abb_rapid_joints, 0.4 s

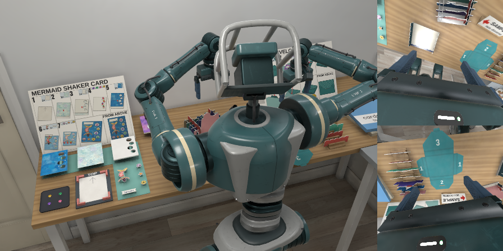R joints 25 101 -5 126 111 -101 35, 295 -380 256, 0 0 -100, 0 100 0, 110. L joints 97 -1 -67 80 93 -113 83, 411 -65 300, 0 0 -100, 0 -100 0, 110. Torso joints 406. Base. Camera -636 463 1005, 75 -30 -60, -40 -92 -4
T_ROB_R: MoveAbsJ [25.3,100.7,-4.6,126.1,110.6,-100.9,35.3], vmax, fine, tool0;
T_ROB_R: g_MoveTo 110.0;
T_ROB_L: MoveAbsJ [97.2,-1.0,-67.3,79.5,93.4,-113.4,82.7], vmax, fine, tool0;
T_ROB_L: g_MoveTo 110.0;
Set_torso [406.4];
Set_base [0.0,0.0,0.0];

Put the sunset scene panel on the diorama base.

T_ROB_R: MoveAbsJ [25.2,101.1,-5.3,125.4,110.2,-100.2,33.2], vmax, fine, tool0;
T_ROB_R: g_MoveTo 70.0;
T_ROB_L: MoveAbsJ [97.0,0.0,-67.1,80.9,93.7,-113.6,83.6], vmax, fine, tool0;
Set_base [0.4,-0.2,0.0];
